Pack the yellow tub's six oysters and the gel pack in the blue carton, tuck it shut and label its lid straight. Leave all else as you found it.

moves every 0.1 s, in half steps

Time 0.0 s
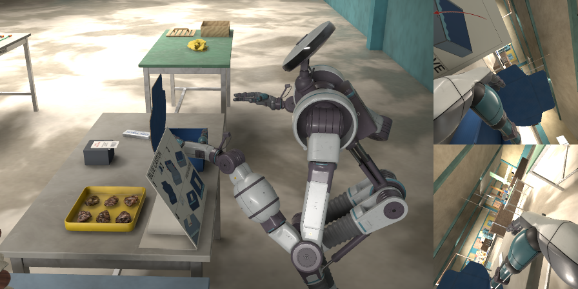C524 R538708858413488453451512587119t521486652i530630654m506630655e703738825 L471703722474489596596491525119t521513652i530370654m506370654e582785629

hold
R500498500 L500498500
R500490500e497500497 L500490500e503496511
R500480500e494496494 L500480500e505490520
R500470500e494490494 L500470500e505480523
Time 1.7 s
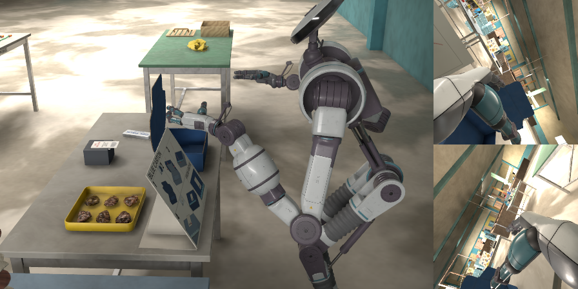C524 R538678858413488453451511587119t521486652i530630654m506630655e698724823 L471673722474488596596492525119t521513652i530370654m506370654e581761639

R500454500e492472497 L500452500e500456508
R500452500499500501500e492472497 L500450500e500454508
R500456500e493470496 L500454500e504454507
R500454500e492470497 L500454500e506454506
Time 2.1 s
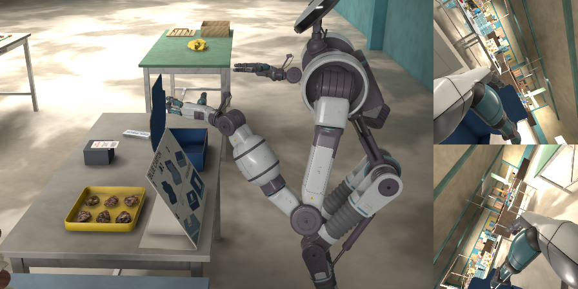C524 R538669858413487453451511587119t521486652i530630654m506630655e696718822 L471663722474488596596492525119t521513652i530370654m506370654e581752641

R500450500e492470497 L501450499e503452506
R500448500e490470498 L501448499e503450506
R500452500e492470497 L500450500e506450506
R500454500e492470494 L500454500e508450506
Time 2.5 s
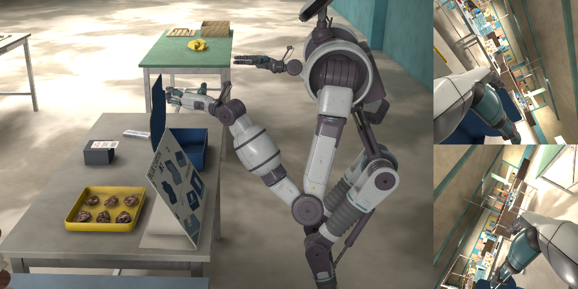C524 R538659858413487453451511587119t521486652i530630654m506630655e694712822 L471653722474488596596492525119t521513652i530370654m506370654e582742642

R501456501501500501500e492470494 L500456500e513450504
R501454501e492472494 L500454500e513448504
R500452500e489474494 L500452500501500501500e511446506
R500454500e486476494 L500454500e511448506
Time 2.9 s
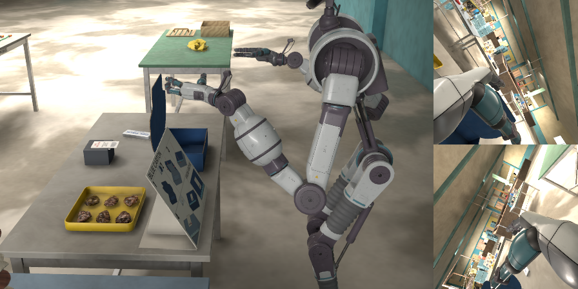C524 R539648858413486453451510587119t521486652i530630654m506630655e692706821 L471642722474488596596493525119t521513652i530370654m506370654e584731643

R500460500e487478493 L500460500e513450504
R500462500e487480493 L500462500e511450506
R500466500500500497500e486482491 L500468500499500499500e517452506
R500474500e487486490 L500478500e521454505
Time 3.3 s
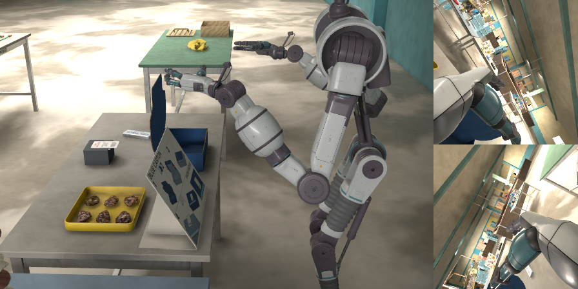C524 R539640858413486453451511587119t521486652i530630654m506630655e689702819 L471635722474487596597493525119t521513652i530370654m506370654e587721644

R500486500e489492491 L500490500497500497500e518468505
R499500499500500497500 L499504501e513488507
R499506501 L497510500e504502507
Le499502504
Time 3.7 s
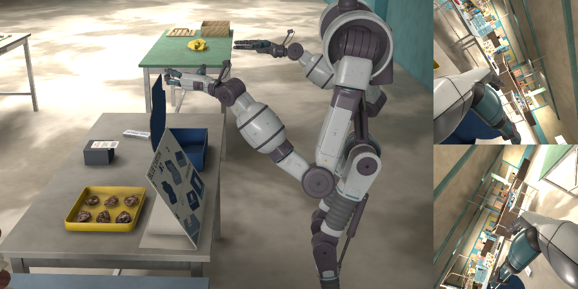C524 R538640858413488453451512587119t521486652i530630654m506630655e688702818 L471635722474489596596491525119t521513652i530370654m506370654e590717645

R500494500500500500500 L500494500500500500500
hold
hold
R499496501504498499500
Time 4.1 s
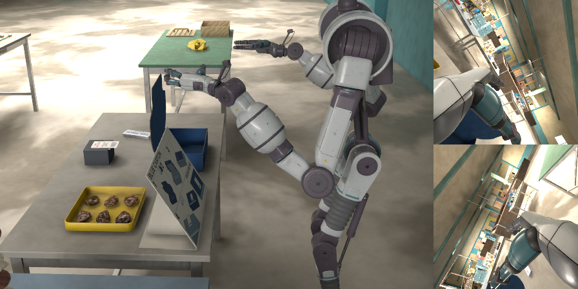C524 R538640858413488453451512587119t521486652i530630654m506630655e688701818 L471635722474489596596491525119t521513652i530370654m506370654e590717646

R497492506510498499500
R496492510518494496500
R494490514528492495500 L500496500
R493488515534490492500
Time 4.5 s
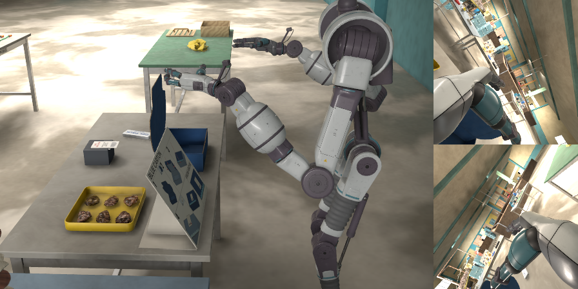C524 R538639859414494449449505586119t521486652i530630654m506630655e691695826 L471635722474489596596491525119t521513652i530370654m506370654e590717646

R490486515537490492500
R488488514538488494500
R490486513538486494500
R490486513537486495500
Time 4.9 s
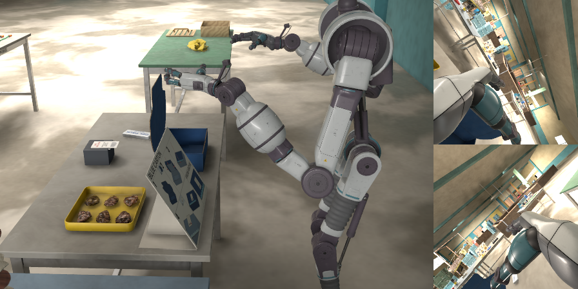C524 R536638862419515443441484579119t521486652i530630654m506630655e694683841 L471635722474489596596491525119t521513652i530370654m506370654e590717646

R490482510537486495500
R490484507537486495500
R490482504537484495500
R490482504535482496500
